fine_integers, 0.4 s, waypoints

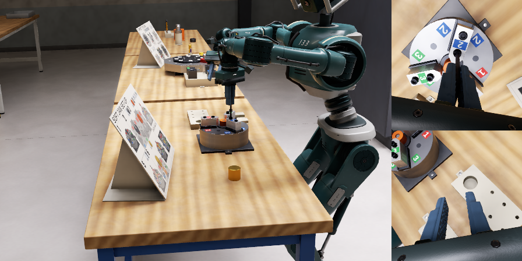R 402 -302 199, 31 55 -77, 86 -50 -1, 26. L 381 11 178, 0 1 -100, 83 56 1, 6. Base. Camera 672 1836 692, -8 -94 -32, -100 9 -2
40219,-30190,19924,-23223,-13272,-8207,2596,38119,1104,17827,14790,27711,94,561,0,0,0

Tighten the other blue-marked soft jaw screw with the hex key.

40202,-30176,19833,-23208,-13288,-8276,2596,38166,1016,18516,15391,27409,-20,0,24,11,-2
